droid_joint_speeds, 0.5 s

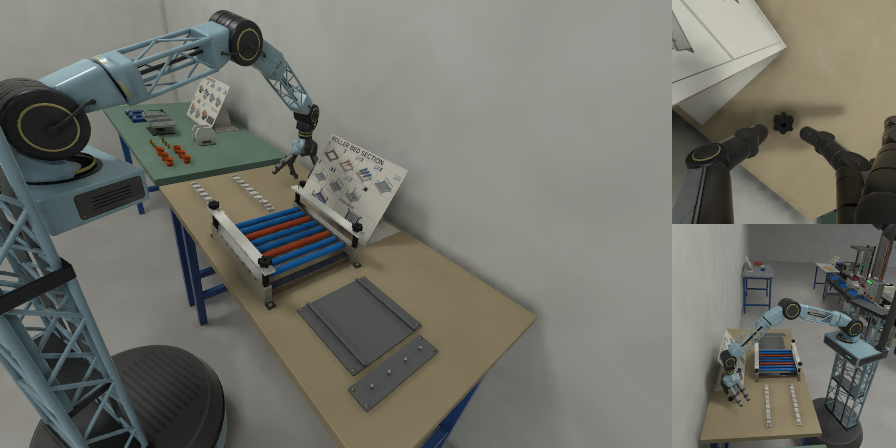R joints 10 67 10 63 -12 50 -114, 914 -69 907, 0 0 -100, -44 90 0, 42, tips 0 -34 176, 30 125 157, 0 32 178, -30 125 157. Torso joints 651. Base. Camera -225 -816 1519, 76 37 -53, 49 -86 10

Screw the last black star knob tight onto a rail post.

[0.00, 0.08, 0.00, -0.04, -0.01, -0.04, 0.00, 0.82, 0.000, 0.014, 0.001, 0.000, 0.000, 0.000, 0.000, -0.018, 0.000, 0.000, 0.000, 0.000, 0.000, 0.000, 0.000, 0.000]
